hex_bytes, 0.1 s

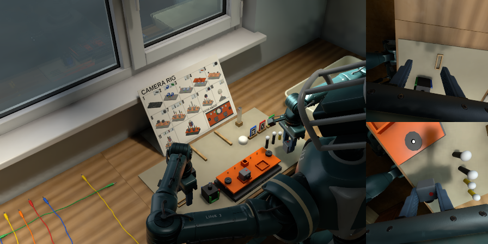R 363 1106 1114, 0 100 0, -34 0 94, 35. L -54 1073 853, 0 100 0, -53 0 85, 60. Base. Camera 1188, -3 65 76, 100 5 0

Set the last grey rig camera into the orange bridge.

8D17847897FE803A84C15800800800800800800745800800800
